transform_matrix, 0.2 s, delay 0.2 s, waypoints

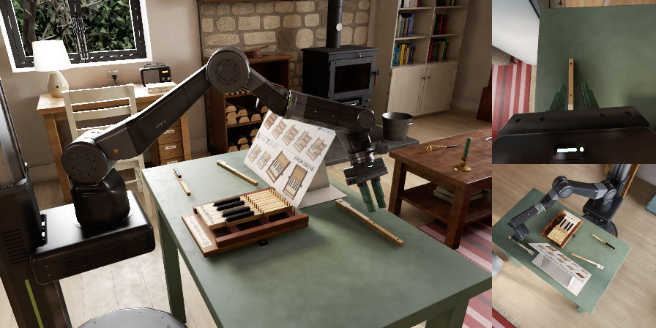R 715 -391 81, 3 -50 -86, -100 -5 -1, 30. Base. Camera 14 -1006 581, 42 82 -39, 89 -46 -3
matrix: 0.036 -0.999 0.029 0.715 -0.863 -0.046 -0.504 -0.391 0.504 -0.007 -0.863 0.081; gripper: 0.030
base: 0.000 0.000 0.000

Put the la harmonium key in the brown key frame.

matrix: -0.020 -1.000 -0.014 0.726 -0.869 0.024 -0.495 -0.395 0.495 0.002 -0.869 0.071
base: 0.000 0.001 0.000
